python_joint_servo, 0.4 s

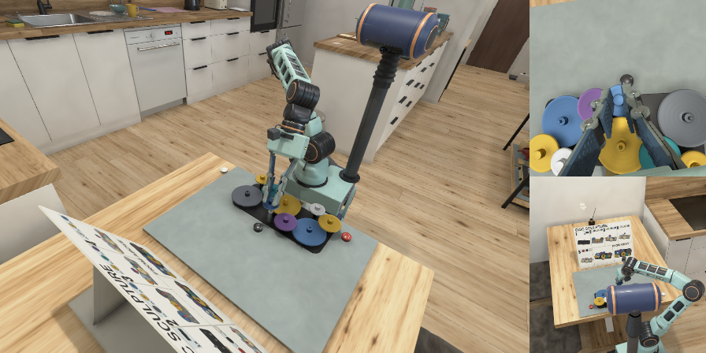R joints -80 -39 -49 125 133 -60 40, 427 33 872, 48 7 -87, 13 -99 -1, 14. Torso joints 55. Base. Camera 931 282 1372, -69 -38 -61, -54 84 9
arm.servo_j([-1.402, -0.681, -0.851, 2.183, 2.327, -1.050, 0.705])
arm.gripper.move(0.014)
torso.move(0.055)
base.move(0.000, 0.000, 0.000)

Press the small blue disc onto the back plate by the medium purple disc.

arm.servo_j([-1.396, -0.674, -0.875, 2.224, 2.309, -1.001, 0.722])
arm.gripper.move(0.001)
